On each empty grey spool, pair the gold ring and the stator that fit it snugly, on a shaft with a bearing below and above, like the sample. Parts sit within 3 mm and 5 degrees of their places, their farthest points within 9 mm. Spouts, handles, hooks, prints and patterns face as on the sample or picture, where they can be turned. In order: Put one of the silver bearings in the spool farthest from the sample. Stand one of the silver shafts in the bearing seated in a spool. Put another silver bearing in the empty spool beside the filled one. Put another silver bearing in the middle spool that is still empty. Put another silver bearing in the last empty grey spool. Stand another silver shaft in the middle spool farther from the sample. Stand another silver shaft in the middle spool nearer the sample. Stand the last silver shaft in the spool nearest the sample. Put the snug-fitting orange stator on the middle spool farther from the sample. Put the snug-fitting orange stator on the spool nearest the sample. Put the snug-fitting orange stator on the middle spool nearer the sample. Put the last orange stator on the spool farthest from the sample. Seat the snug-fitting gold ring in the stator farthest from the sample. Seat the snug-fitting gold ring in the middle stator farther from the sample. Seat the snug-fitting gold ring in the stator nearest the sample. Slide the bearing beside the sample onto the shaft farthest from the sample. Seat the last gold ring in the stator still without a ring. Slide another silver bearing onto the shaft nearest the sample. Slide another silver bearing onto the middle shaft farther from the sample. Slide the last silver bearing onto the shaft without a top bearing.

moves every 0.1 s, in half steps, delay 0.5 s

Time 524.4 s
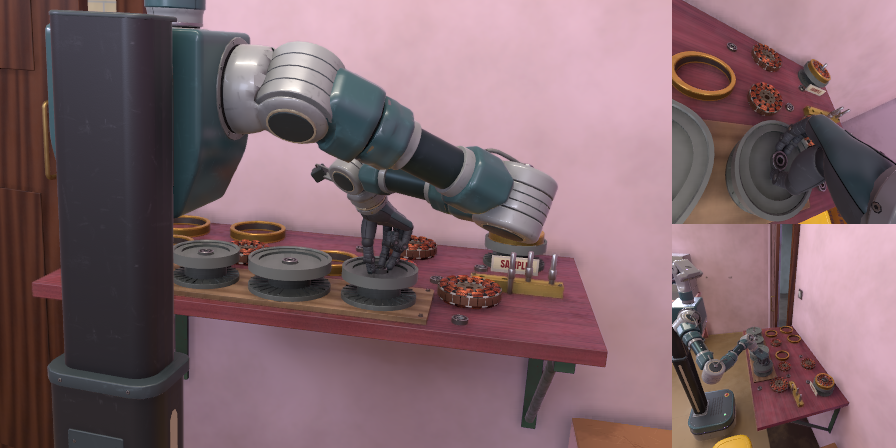C514 R523600582499600501566500575033t515521625i524568625m507570625r490542556l478541551e563551501

R496476495t501509498i500496499m500496499r500500502l500500501
Rt500501500i501498500m500498500r500500501l500500501
Rt500498500i501498500
hold
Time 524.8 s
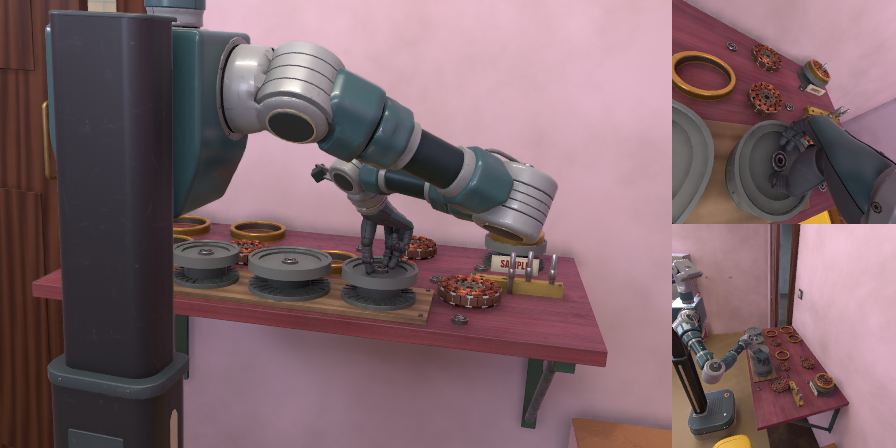C514 R523600582499600500566500575042t515518625i523576625m507575625r490541561l479539556e563551501

Rt500501500i500498500m500498500
Rt500508500i500493500m500492500
Rt500511500i500489500m500488500
Rt500511500i500488500m500489500
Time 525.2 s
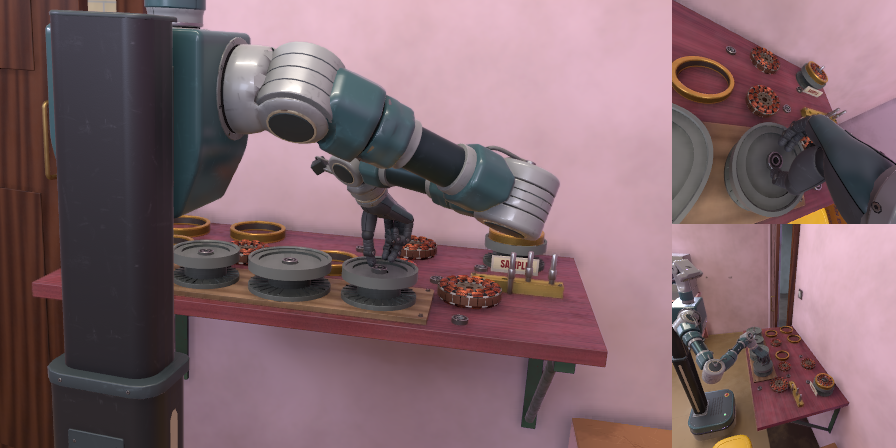C514 R523597582499600501566500575036t515522624i524574625m507572625r490540566l478539559e563550501

Rt500502500i499499500m500499500l501500500
Rt501513496i499494498m499494497r500501498l501500499
Rt500502500i500497500m500498500r500500501l501500500
Rt501508498i499494499m500495499r500500499
Rt502514494i499492497m500492497r500500498l500501498
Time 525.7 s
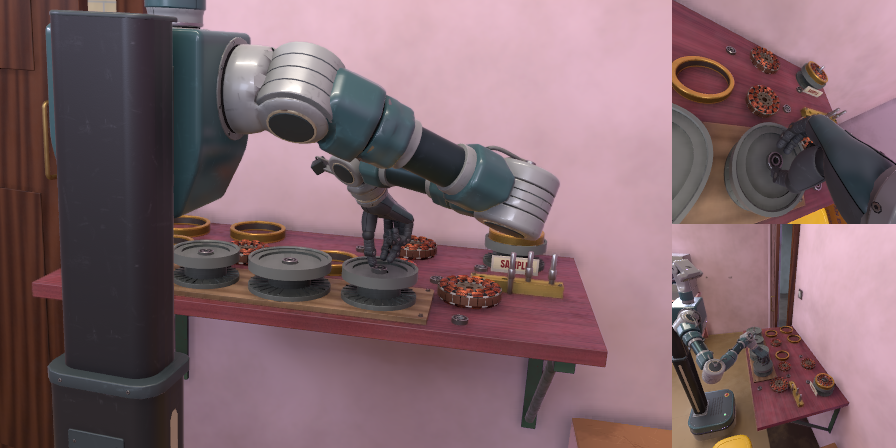C514 R523597582499600501566500575019t515530624i524565625m507563625r490540566l478539559e563550501

Rt500497501i500501501m500501501r500500501l500500501
Rt500503500i500499500m500499500r500500499l500500499
Rt499491504i501504502m500505503r500500502l500500502
Rt499494502i500501501l500500501
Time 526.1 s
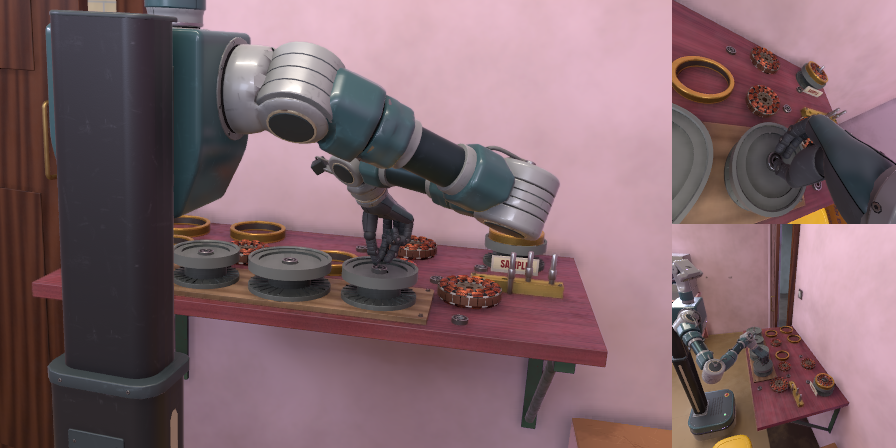C514 R523597582499600501566500575006t515538623i524559625m506558624r490540566l479539559e563550501

hold
Rm500501500
hold
hold
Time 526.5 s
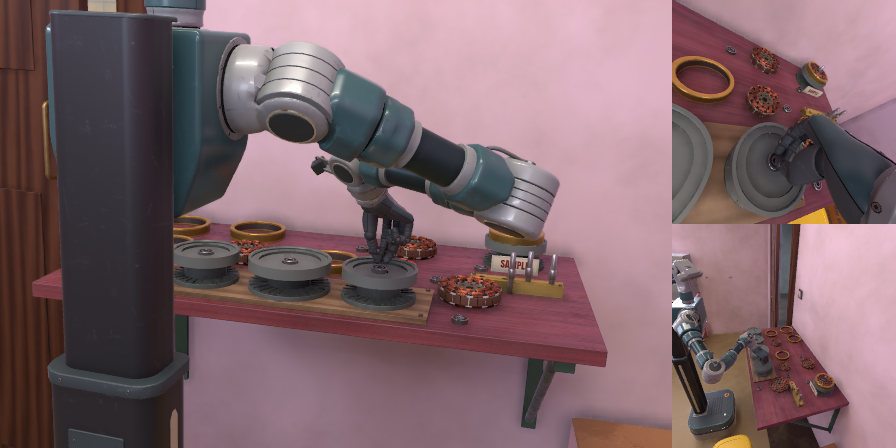C514 R523597582499600501566500575000t516542622i523557625m506556624r490540565l479539559e563550501

R499502498
R499506498
R499508498
R497508500
R497512500
